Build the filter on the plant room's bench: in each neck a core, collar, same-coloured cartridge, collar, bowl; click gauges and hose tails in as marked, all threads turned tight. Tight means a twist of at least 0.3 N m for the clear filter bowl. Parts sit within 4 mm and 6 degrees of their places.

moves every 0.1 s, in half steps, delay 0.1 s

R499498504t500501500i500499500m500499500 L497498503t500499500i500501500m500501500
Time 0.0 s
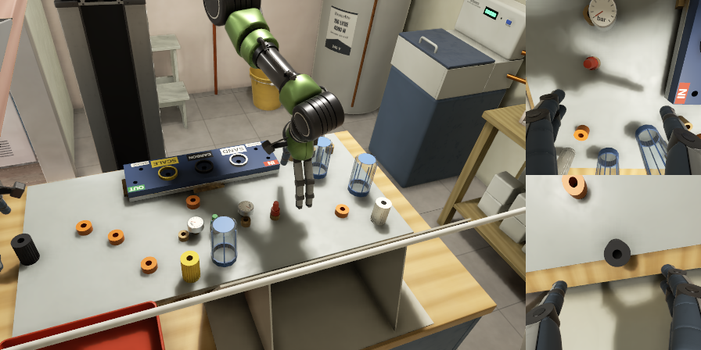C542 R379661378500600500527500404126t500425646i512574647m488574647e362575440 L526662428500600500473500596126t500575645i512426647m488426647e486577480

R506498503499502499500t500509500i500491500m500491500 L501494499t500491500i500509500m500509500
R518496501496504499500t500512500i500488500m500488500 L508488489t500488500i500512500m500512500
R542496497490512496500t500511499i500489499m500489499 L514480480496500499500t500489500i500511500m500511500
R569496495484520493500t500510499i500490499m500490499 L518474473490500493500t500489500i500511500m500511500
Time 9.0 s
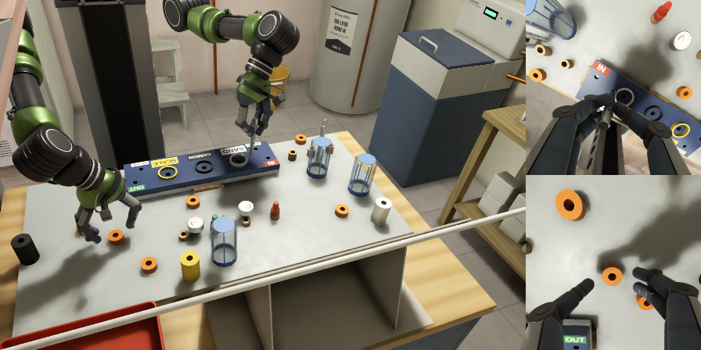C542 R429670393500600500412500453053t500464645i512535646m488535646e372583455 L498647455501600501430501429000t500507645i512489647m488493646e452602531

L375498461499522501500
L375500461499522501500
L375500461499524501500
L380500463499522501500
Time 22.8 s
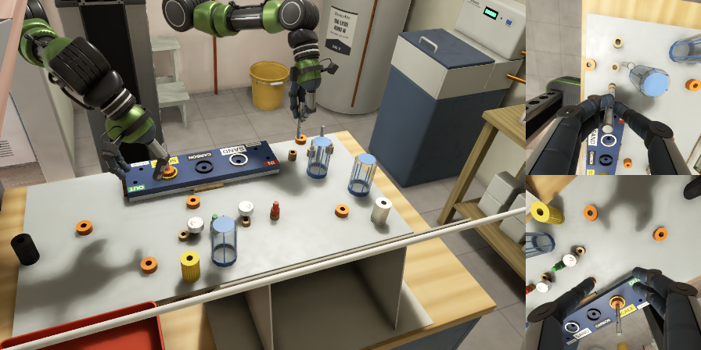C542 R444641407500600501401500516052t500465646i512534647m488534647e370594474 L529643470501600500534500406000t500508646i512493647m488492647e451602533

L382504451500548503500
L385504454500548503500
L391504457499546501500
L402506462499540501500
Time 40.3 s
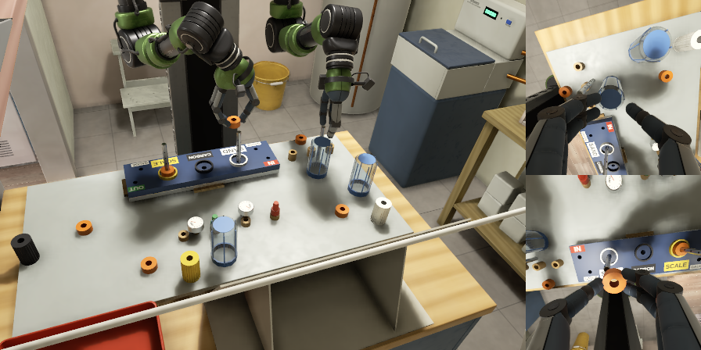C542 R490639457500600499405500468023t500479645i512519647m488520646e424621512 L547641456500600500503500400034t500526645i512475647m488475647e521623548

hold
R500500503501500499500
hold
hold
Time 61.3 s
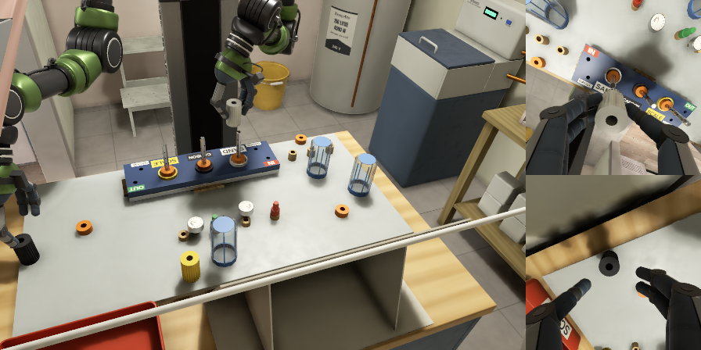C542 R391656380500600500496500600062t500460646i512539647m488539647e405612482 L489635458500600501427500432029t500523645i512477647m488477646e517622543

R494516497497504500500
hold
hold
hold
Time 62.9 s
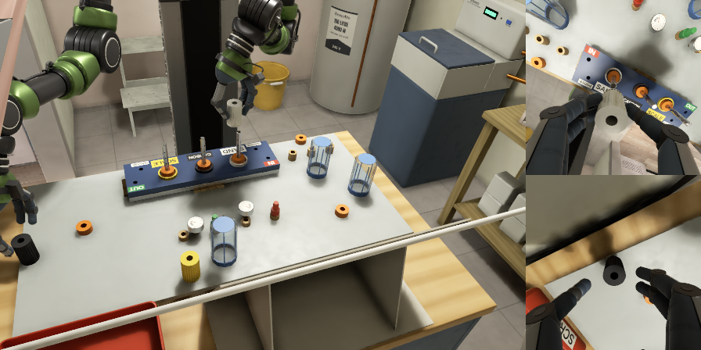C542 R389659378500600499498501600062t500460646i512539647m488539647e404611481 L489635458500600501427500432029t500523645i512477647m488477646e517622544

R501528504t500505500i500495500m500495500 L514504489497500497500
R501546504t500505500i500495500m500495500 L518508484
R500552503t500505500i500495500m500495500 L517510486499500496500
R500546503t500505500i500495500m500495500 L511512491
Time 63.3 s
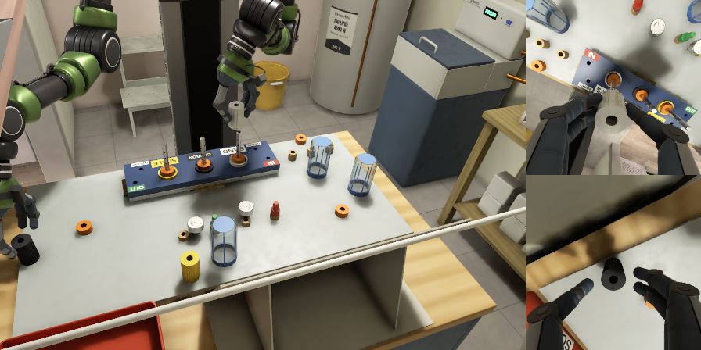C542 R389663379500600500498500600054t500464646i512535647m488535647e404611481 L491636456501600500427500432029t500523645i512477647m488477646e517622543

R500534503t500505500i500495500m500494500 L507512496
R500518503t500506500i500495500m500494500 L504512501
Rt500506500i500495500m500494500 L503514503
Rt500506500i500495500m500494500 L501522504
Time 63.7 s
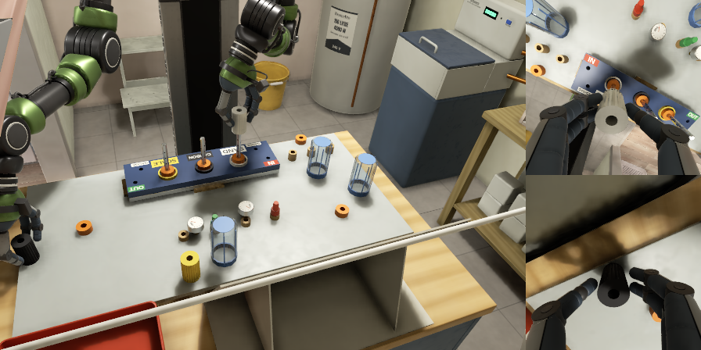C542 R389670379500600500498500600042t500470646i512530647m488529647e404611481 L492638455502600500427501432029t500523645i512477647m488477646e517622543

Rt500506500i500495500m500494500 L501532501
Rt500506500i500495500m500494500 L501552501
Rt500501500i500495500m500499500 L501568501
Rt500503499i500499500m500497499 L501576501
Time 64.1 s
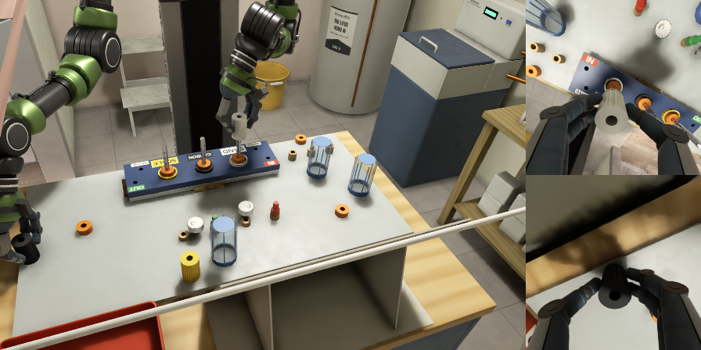C542 R389671379500600500498500600031t500476646i512524647m488523647e404611482 L492643455502600500427501432029t500523645i512477647m488477646e517622545

Rt500506498i500497499m500495498 L500572503
Rt500510497i500495499m500492498 L501556501497500500500
Rt500511497i500493498m500492498 L501538504
L503520503
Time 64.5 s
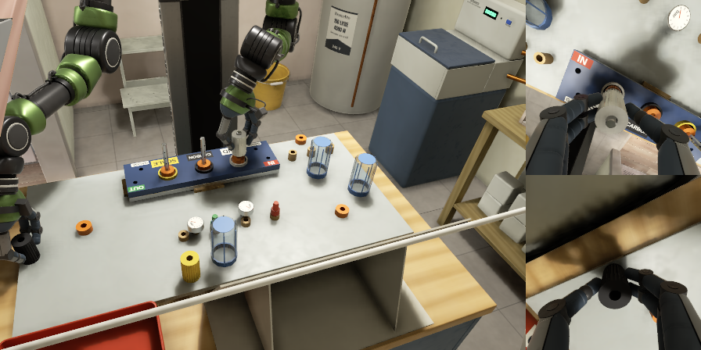C542 R389671379500600500498500600029t500477646i512524647m488523647e404611482 L492656455502600500427502432029t500523645i512477647m488477646e518623549

Rt500509497m500491497
hold
hold
R501496501 L500498503t500494498i500506498m500505499
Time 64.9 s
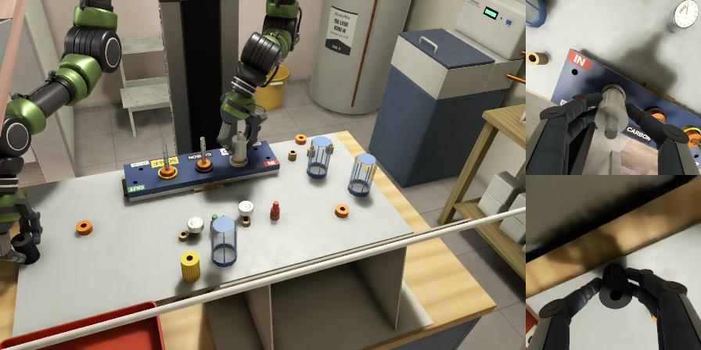C542 R389671379500600500498500600028t500478645i512524647m488523647e404611482 L492658455502600499427501432029t500523645i512477647m488477646e518623551

R501492501 L500496503t500498500i500502500m500502500
R503482503 Lt500501500i500499500m500499500
R506470506 L501494501t500502500i500498500m500498500
R516450515500498500500 L501486501t500503500i500497500m500497500
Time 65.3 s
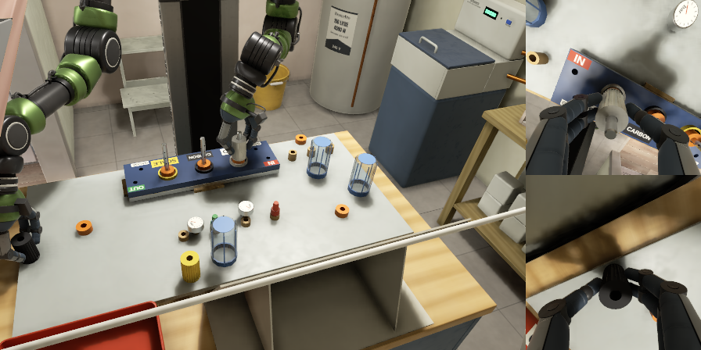C542 R389670379500600500498500600028t500477645i512523647m488522647e404611482 L492658455502600499427501432031t500524646i512476647m488476647e518623550

R531434528500494500500 L501472501t500504500i500496500m500496500
R555426546500488500500 L500448503t500509500i500491500m500491500
R575430563500484500500 L503424506500502500500t500508500
R590438577500482500500 L518410518500510500500t500506500
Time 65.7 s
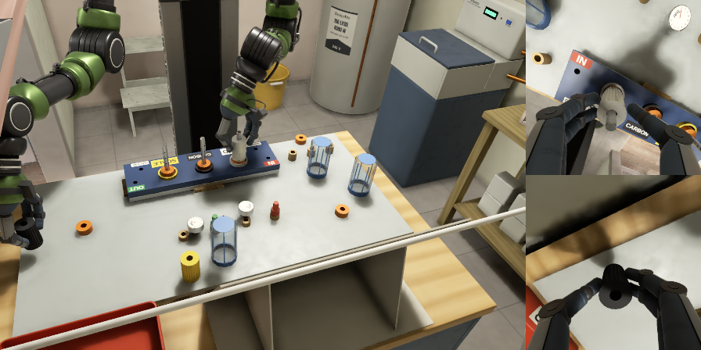C542 R394660382500600500495500600028t500477645i512523647m488522647e406614485 L492654455502600499427501432041t500529646i512471647m488471647e518623549

R595448583500478500500 L540414534501518501500
R600456584500476500500 L564446552501530501500
R601462586500474500500 L582484567501538501500
R601464586503474500500 L592516577501542499500
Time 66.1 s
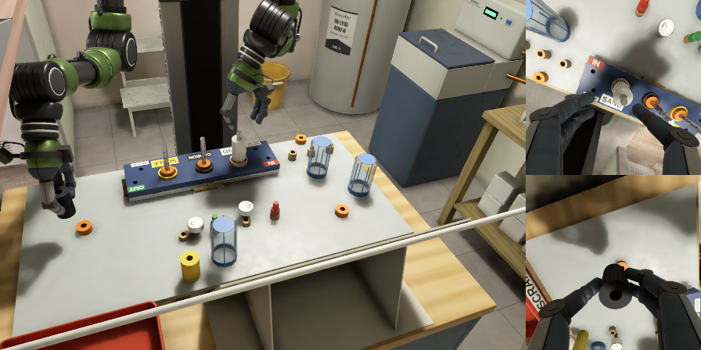C542 R409651396500600499483501599028t500477645i512523647m488522647e411618497 L497640459502600499421500439052t500535645i512466647m488466647e518623548

R601466586503472500500 L595532580501542499500
R601466586501470499500 L595540577501538501500
R601466586501470499500 L595546577501536501500
R600466584501468499500 L591552576499532499500
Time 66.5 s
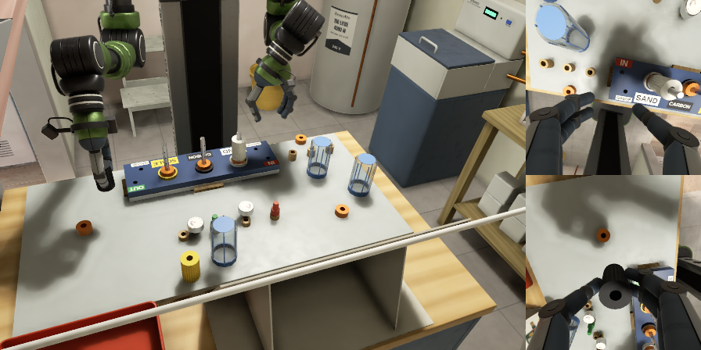C542 R427645410499600500467500594028t500478645i512523647m488522647e414621507 L514644472501600498409500460052t500535646i512466647m488466647e518623559

R600466584501466499500 L587560574494530497500
R600466584501464499500 L580570567493524496500
R601464586501464499500 L568578559493520496500
R598466586501464499500 L551580542500514497500
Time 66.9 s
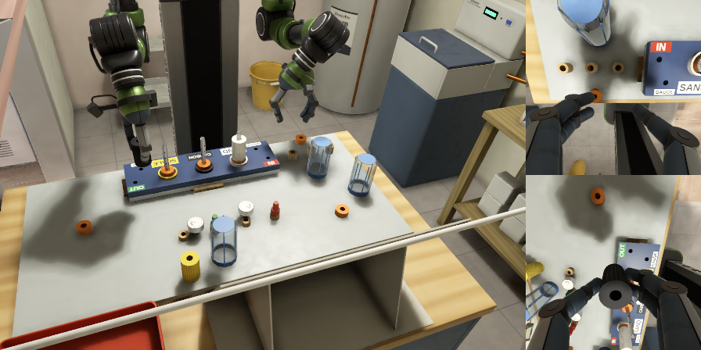C542 R444639425499600499449500586028t500478645i512523647m488522647e415622515 L529654485501600496403499477052t500535646i512466647m488466647e513622568

R598466586501462499500 L534574528507508499500
R598472583501462499500 L517558514510504501500
R595476580501462499500 L509538506508502500500
R584490572501466499500 L503520503506500500500
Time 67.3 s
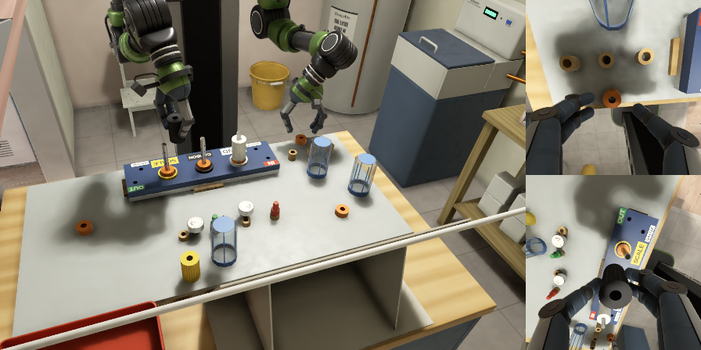C542 R461633439499600499431500573028t500478645i512523647m488522647e416622518 L536667490500600497401500483052t500535646i512466647m488466647e511621569

R567504560501470499500
R544516541501480499500
R523520522
R509516508
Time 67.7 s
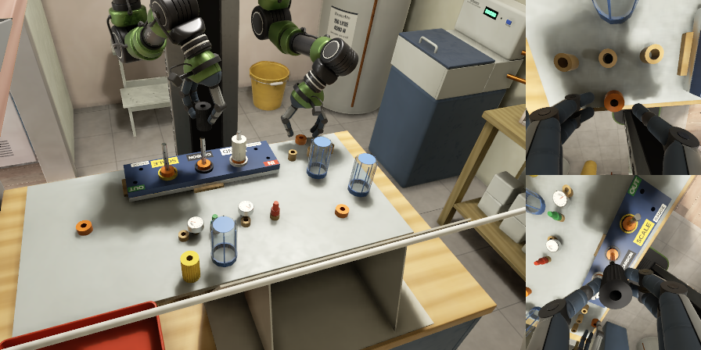C542 R473633450499600500419500559028t500478645i512523647m488522647e416623520 L537670491500600500401500483052t500535646i512466647m488466647e511622569

hold
hold
hold
hold
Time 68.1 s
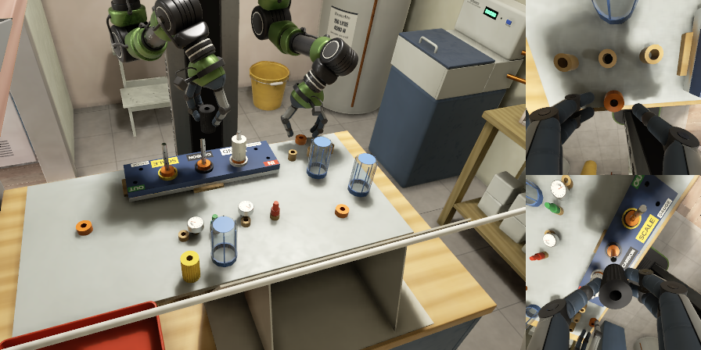C542 R475635451500600500419500558028t500478645i512523647m488522647e416623521 L536670491500600500401500483052t500535646i512466647m488466647e511622569

Ri500492498m500492498
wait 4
R497500503t500506499i500495498m500494499 L497500500
R496500501
hold
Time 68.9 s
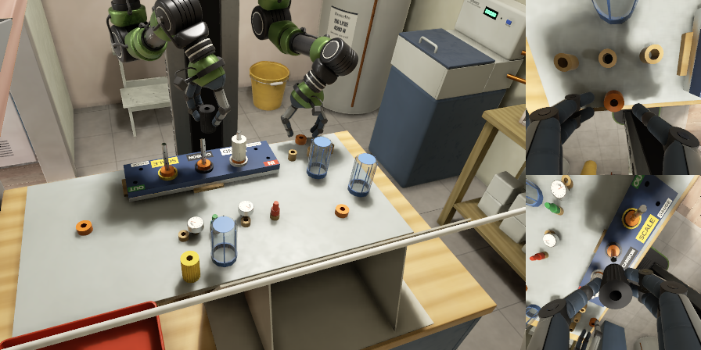C542 R475635451500600500419500558028t500477645i512523647m488523647e416623521 L536670491500600500401500483052t500535646i512466647m488466647e511622569

hold
hold
R494502494 L497508503t500496500i500505500m500504500
R489504486 L496518504t500495500m500505500
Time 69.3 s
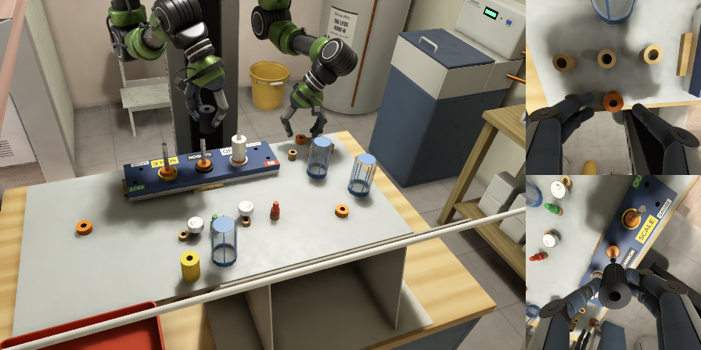C542 R474635451500600500419500558029t500477646i512523646m488522647e416623521 L536670490500600500401500483052t500535646i512466647m488466647e511622569

R484506479 L496524504t500495500i500505500m500505500
R483506480501500501500 L497522503t500495500i500506500m500505500
R489508486 L499514501t500495500i500506500m500505500
R493510493 Lt500495500i500506500m500505500
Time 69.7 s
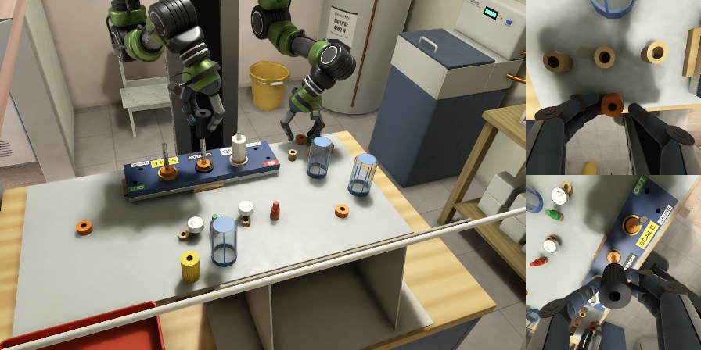C542 R472637447500600501419499558029t500477646i512523646m488522647e416623520 L536674491500600500401500483039t500529646i512473647m488472647e511621569

R496512499 L500502503t500495500i500506500m500505500
R497514503 Lt500495500i500506500m500505500
R497522503 Lt500495500i500506500m500505500
R499532501 Lt500495500i500506500m500505500
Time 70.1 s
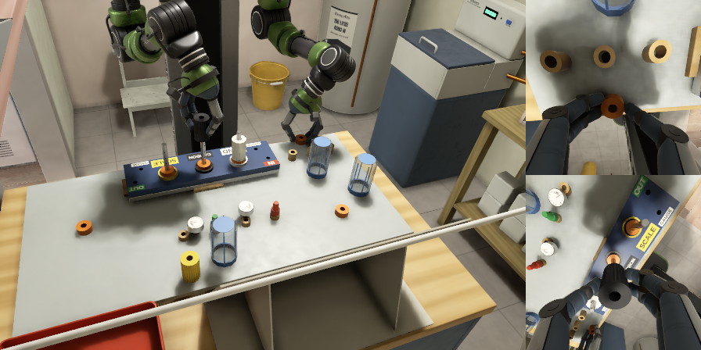C542 R471639447499600501419499558029t500477646i512523646m488522647e416623521 L536675491500600500401500483027t500523646i512479647m488478647e511621569

R500550500 Lt500501500i500501499m500505500
R501568501 Lt500498499i500503499m500501500
R500576503 Lt500494498i500505498m500502499
R499574504 Lt500490497i500507498m500504498
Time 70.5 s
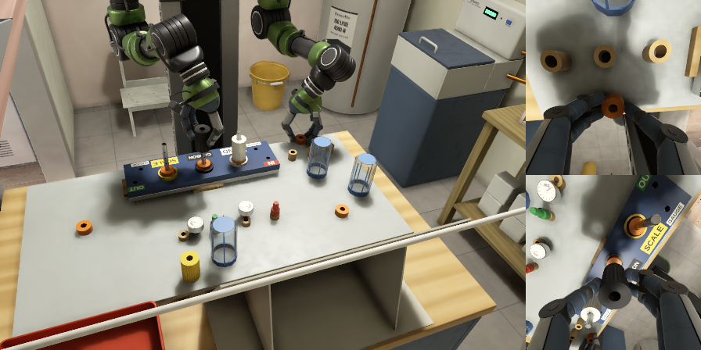C542 R472648447499600501419499558029t500477646i512523646m488522647e414623523 L536675491500600500401500483026t500523646i512480647m488480647e511621569

R497556503 Lt500492498
R499538501
R499520501
hold
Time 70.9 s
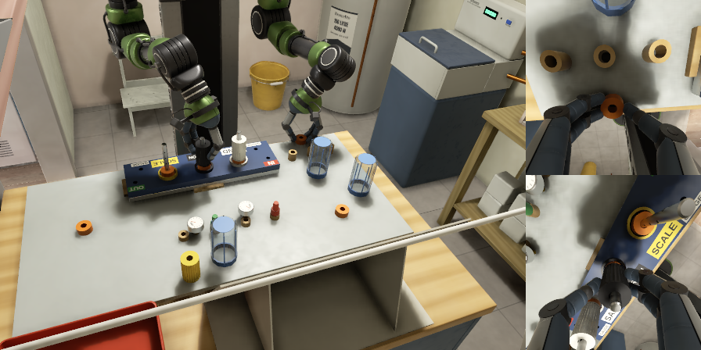C542 R471658447499600501419499558029t500477646i512523646m488522647e412623526 L536675491500600500401500483024t500521645i512480647m488480646e511621569

hold
hold
R500498503t500505498i500496499m500495498 L499496501
Rt500502500i500499500m500498500 L499492501
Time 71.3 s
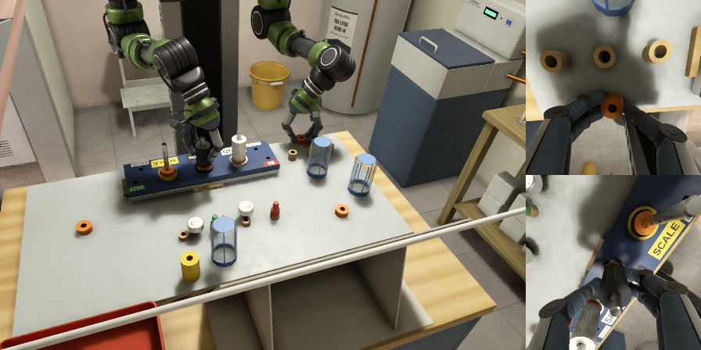C542 R471658447499600501419499558029t500477646i512523646m488522647e412623527 L536675491500600500401500483024t500521645i512480647m488480646e511621569

R500496503t500499500i500501500m500501500 L499484501
R499494501t500498500i500502500m500502500 L496472501499500501500
R499484501t500497500i500503500m500504500 L487446496494502500500
R499472501t500496500i500504500m500505500 L474424489489506497500
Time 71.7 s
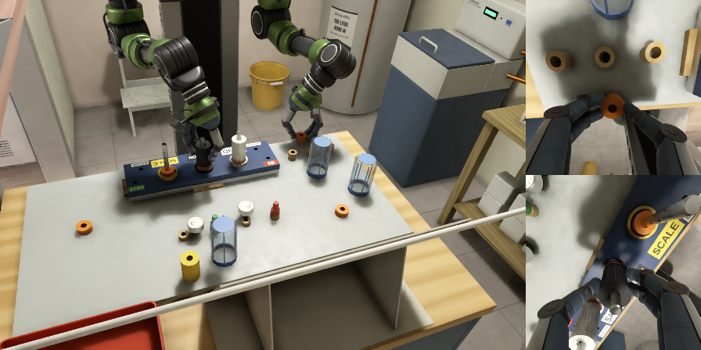C542 R471658447499600501419499558033t500475646i512525646m488524647e412623527 L536672491500600499401500483024t500521645i512480647m488480646e511621569

R500448500t500488500i500512500m500512500 L452410475486510497500
R500426497t500486499i500513500m500513499 L429410464486514500500
R500414472500498500500i500510500 L411418451492514503500
R500418443 L401430444499514504500t500492498i500508498m500505499
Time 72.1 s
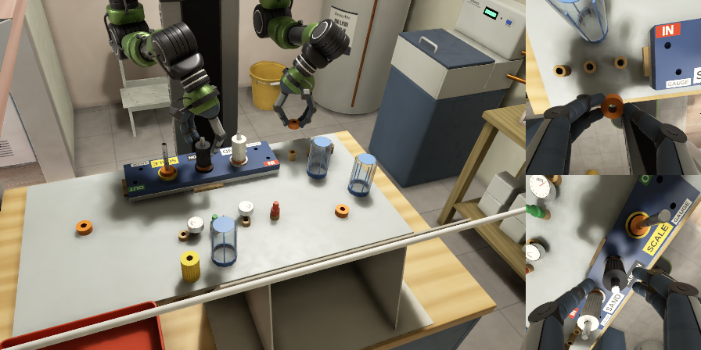C542 R472649446499600501418499558056t500463646i512536647m488536647e413623525 L527657486501600492401500489024t500521645i512480647m488480646e512621571

R501442408500496500500m500502500 L394440437504512504500t500491497i500509497m500506498
R502468387500496500500 L391450434510512504500
R501490374500494500500 L386456433513508501500
R499500373499492499500 L385460434513506499500
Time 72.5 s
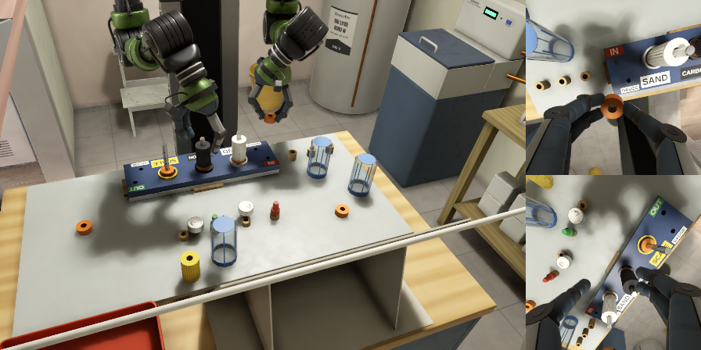C542 R472640428499600501417499556063t500459645i512539646m488539647e422620507 L507646473499600496400499497023t500521645i512480647m488481646e519623556

R499506373499490499500 L384462436510502499500
R501508374497490500500 L384462436
R501510374497488500500 L385464437501496501500
R502514376497488500500 L389468438499494501500
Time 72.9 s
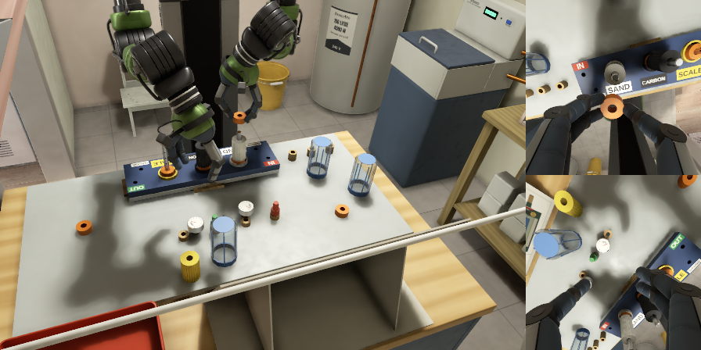C542 R473641408499600501414499551063t500459645i512539646m488539647e426616494 L490640463501600500400501498023t500521645i512480647m488481646e518622543

R501520377499488499500 L402478445499494501500
R501528377499488499500 L419488454499494501500
R501542385499488499500 L443502469
R502554398497488500500 L467512482
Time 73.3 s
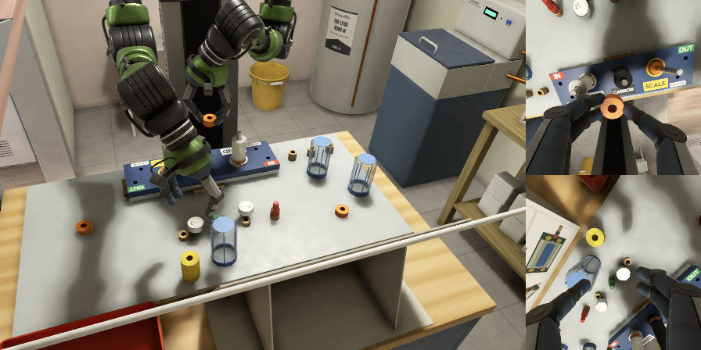C542 R473645386499600501411499545063t500459645i512539646m488539647e430607476 L473637453501600500400501494023t500521645i512480647m488481646e512619530

R502562424497490500500
R503560449
R500550475497496500500 L500500503499500501500
R500536492
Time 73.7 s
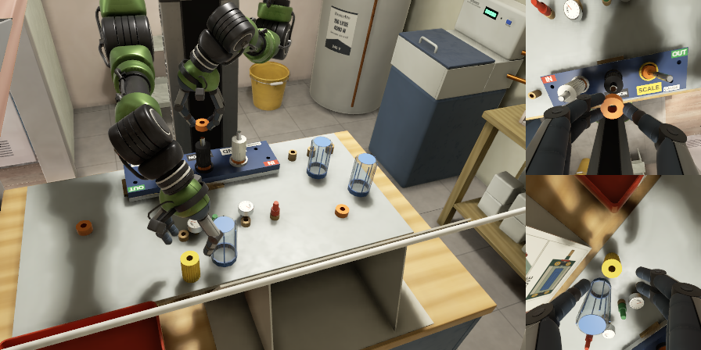C542 R473655373499600501408499540063t500459645i512539646m488539647e432596463 L470639451500600500400500494023t500521645i512480647m488481646e511619528

R500520500
hold
hold
hold
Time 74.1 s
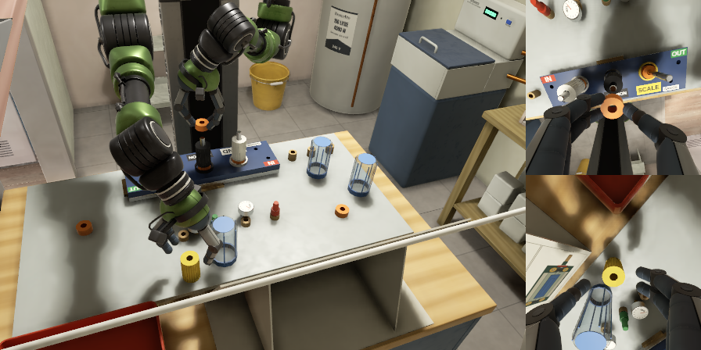C542 R473659372499600500408500539063t500459645i512539646m488539647e432595462 L470639452500600500400500494023t500521645i512480647m488481646e511619528

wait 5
R501496504 L501498504
hold
hold
hold
R500512503t500504500i500496500m500496500 L501502493499500499500
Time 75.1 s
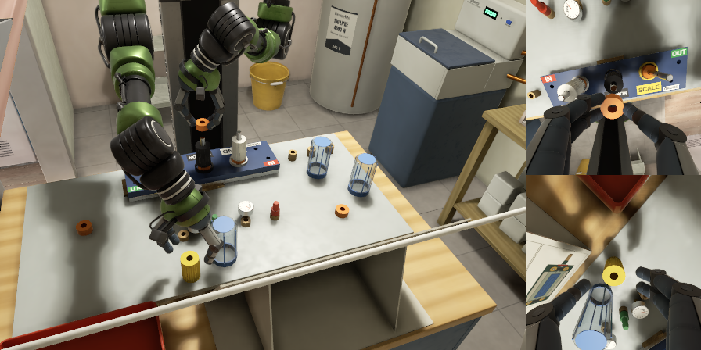C542 R473659372499600500408500539063t500459645i512539646m488539647e432595462 L470639452500600500400500494023t500521645i512480647m488481646e511619529

R499528501t500505500i500495500m500495500 L501506484
R499546501500500497500t500505500i500495500m500495500 L503510477497500497500
R499552501t500505500i500495500m500495500 L501512479497500497500
R500546503t500505500i500495500m500495500 L501514484
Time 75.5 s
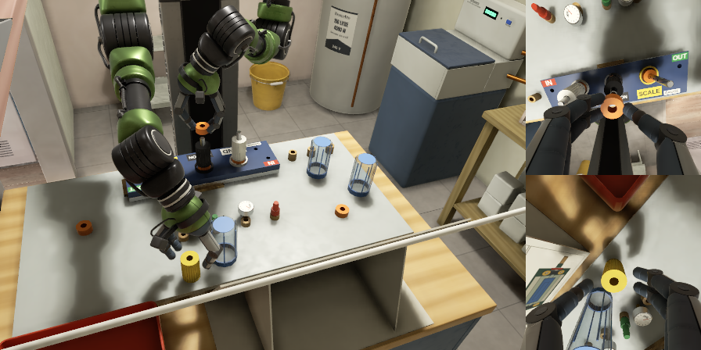C542 R473665372500600500408500539053t500464645i512535647m488535647e432594461 L471640449501600499400501494023t500521645i512480647m488481646e511618527

R500534503t500505500i500495500m500495500 L500514494
Rt500505500i500495500m500495500 L500514500499500499500
Rt500504500i500495500m500495500 L500514503
Rt500505500i500495500m500495500 L500520503
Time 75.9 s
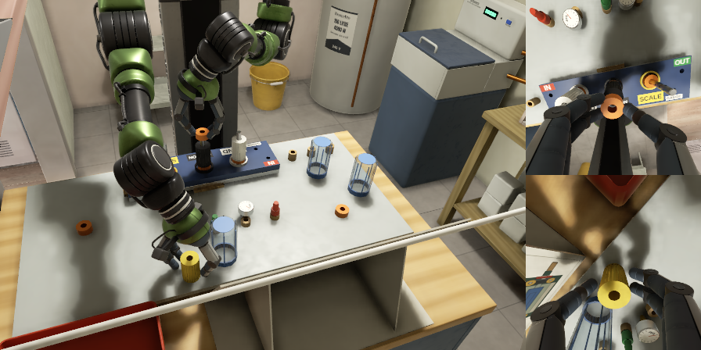C542 R473671372501600500408501539042t500470645i512529647m488529647e433592459 L471643447502600498400502494023t500521645i512480647m488481646e510618527

R501498504t500504500i500495500m500495500 L500524503
Rt500504500i500495500m500495500 L500526503
Rt500504500i500495500m500495500 L500522503
R500498503t500504500i500495500m500495500 L501516501
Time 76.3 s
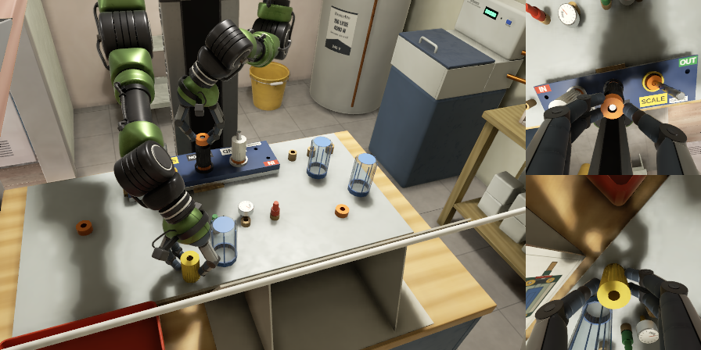C542 R473671372501600500408501539031t500475645i512523647m488523647e433592459 L471647447502600498400502494023t500521645i512480647m488481646e511618528

Rt500499500i500500499m500495500
Rt500503499i500498499m500498499
Rt500507498i500496498m500496498
Rt500509498i500495499m500496498 L500500503
Rt500506499 Lt500494498i500507498m500505498
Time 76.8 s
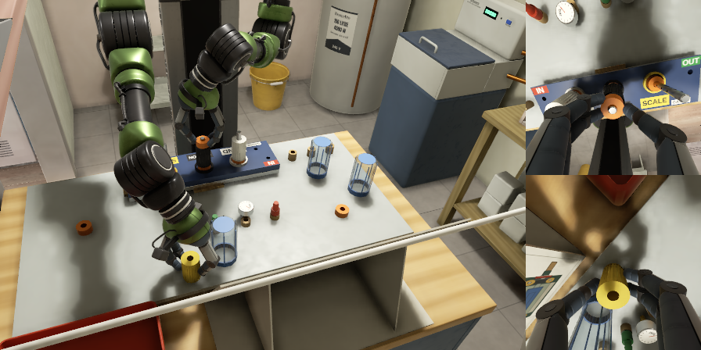C542 R473671372501600500408501539029t500475645i512522646m488521647e433592459 L471648447502600498400502494023t500521645i512480647m488481646e511619529

R500496503 L500498503t500498500i500502500m500502500
R500492503 Lt500501500i500499500m500499500
R500482503 L500496503t500502500i500498500m500498500
R500470506 L500494503t500503500i500497500m500496500
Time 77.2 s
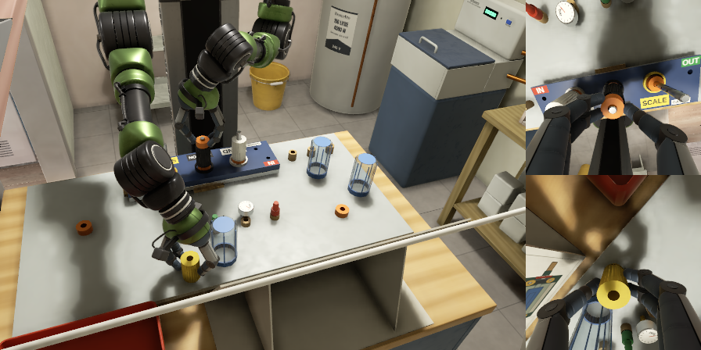C542 R473670372501600500408501539029t500476645i512522646m488521646e433592459 L471648447502600498400502494025t500522646i512479647m488480646e511619529

R496448518 L500484503t500504500i500496500m500495500
R492428534500498500500t500506498 L504474501500498500500t500511500i500488500m500488500
R483416559500494500500m500495499 L524464496500492500500t500510500i500489499m500489500
R475416582501492501500t500507498i500494499m500494499 L549462487500486500500t500508500
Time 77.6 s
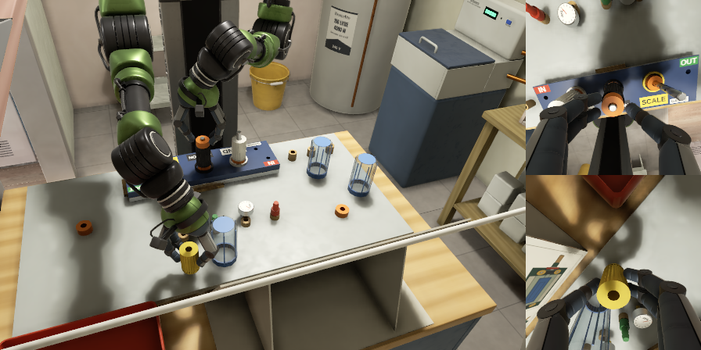C542 R473663374501600500408501539028t500476645i512522646m488521646e431597464 L471646447502600498400502493037t500528646i512474647m488474646e511619528

R468426603501490501500t500508497m500494498 L580478475500478500500
R467434613501490501500t500508498i500493498m500493498 L604502468501470501500i500498500
R465446620501490501500 L617524464501466501500
R464452622501488501500t500507498 L621536462500466500500
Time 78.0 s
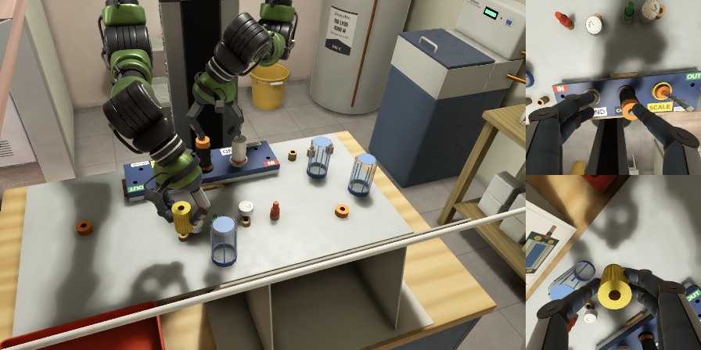C542 R468650389501600499406501534028t500477645i512522647m488522647e427608478 L482642444502600499402502482052t500535646i512466646m488466646e513618527

R461458625501488501500 L620542464500466500500
R461462625501488501500 L620544464500466500500
R461466628503488500500 L619546465500466500500
R463466626503486500500 L617544464499468499500
